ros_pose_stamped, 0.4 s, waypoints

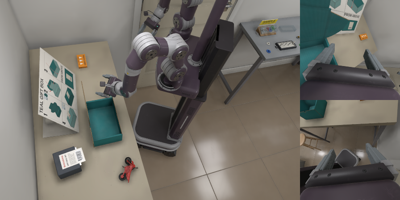R 280 -213 175, 35 59 -73, 73 -66 -19, 94. L 408 270 210, 72 -35 -60, -9 -91 41, 91. Base. Camera 138 970 1270, 0 -54 -84, -97 -21 14
right_pose: {position: {x: 0.2801, y: -0.2126, z: 0.1747}, orientation: {x: -0.865, y: -0.344, z: -0.289, w: 0.224}}
right_gripper: {position: 0.0940}
left_pose: {position: {x: 0.4085, y: 0.2699, z: 0.2105}, orientation: {x: 0.895, y: 0.040, z: 0.391, w: 0.211}}
left_gripper: {position: 0.0910}
base: {forward: 0.0000, left: 0.0000, turn_left: 0.000}

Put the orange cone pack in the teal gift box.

right_pose: {position: {x: 0.2809, y: -0.2127, z: 0.1822}, orientation: {x: -0.864, y: -0.345, z: -0.290, w: 0.225}}
left_pose: {position: {x: 0.4906, y: 0.1782, z: 0.2025}, orientation: {x: 0.886, y: -0.176, z: 0.339, w: 0.263}}
left_gripper: {position: 0.0880}
base: {forward: 0.0001, left: 0.0001, turn_left: -0.001}
